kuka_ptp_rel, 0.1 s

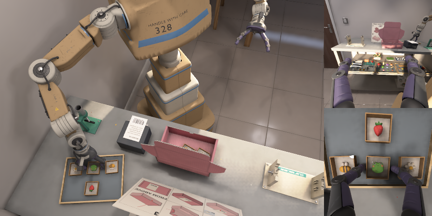R joints 78 78 -98 81 -58 -7 -148, 363 -606 22, 21 -12 -97, -49 -87 0, 63, tips 0 -40 146, 0 40 146. L joints -41 31 39 118 -56 35 121, 273 309 150, 67 -74 -7, -74 -67 8, 126, tips 0 75 146, 0 -74 147. Torso joints 557. Base. Camera 812 -401 1060, -46 17 -87, 49 87 -9

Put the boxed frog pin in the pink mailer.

R: GRIP(53.7)
R: SET_thumb({thumb_x 0.0, thumb_y 2.6, thumb_z 0.0})
R: SET_index({index_x 0.0, index_y -2.7, index_z 0.0})
